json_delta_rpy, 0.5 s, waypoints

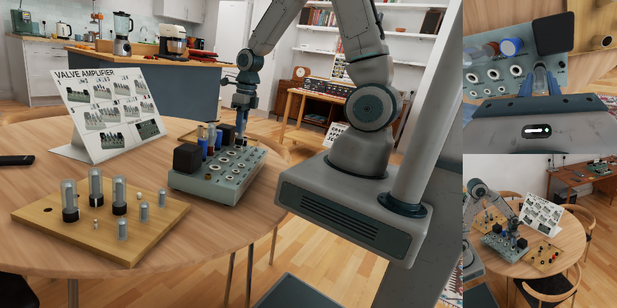R 450 0 870, -1 0 -100, 24 -97 0, 28. Base. Camera -99 772 1128, 56 -75 -35, -77 -63 13

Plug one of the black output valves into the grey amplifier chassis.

{"arm": {"position": {"x": -0.6, "y": 0.2, "z": -12.6}, "rotation": {"roll": -0.1, "pitch": -0.3, "yaw": 0.4}, "grip": 0.00}, "base": {"forward": 0.2, "left": 0.0, "turn_left": 0.0}}
